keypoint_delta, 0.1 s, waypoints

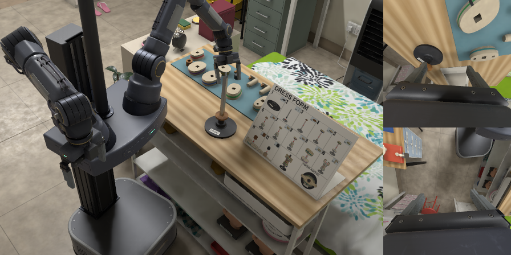R -269 887 774, 0 100 0, 56 0 83, 110. L 207 1161 1592, 18 87 -46, 93 0 36, 95. Base. Camera 1320, 2 68 73, 100 -3 0

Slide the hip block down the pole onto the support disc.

R500500500500500500500500500 L459518560454522655590523522 B500500499
